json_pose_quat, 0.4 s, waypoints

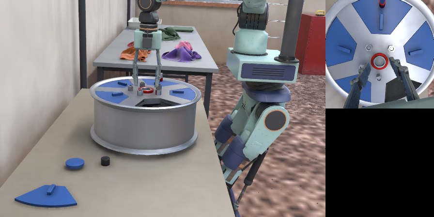R 436 179 221, 0 0 -100, -100 1 0, 62. Base. Camera 380 1481 567, -1 -94 -33, -100 -1 5
{"arm": {"position": [0.436, 0.179, 0.221], "rotation": [0.001, -0.703, 0.711, 0.000], "gripper": 0.062}, "base": [0.000, 0.000, 0.000]}

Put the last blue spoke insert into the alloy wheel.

{"arm": {"position": [0.437, 0.179, 0.248], "rotation": [0.000, -0.703, 0.712, 0.000]}}
